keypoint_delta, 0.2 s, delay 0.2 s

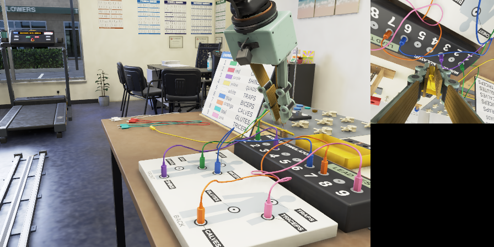R 233 163 743, 38 86 35, -65 -2 76, 12. Base. Camera 1117, 0 25 97, 100 0 0

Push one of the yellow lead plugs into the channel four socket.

R499554489507489514524491496 B500500500
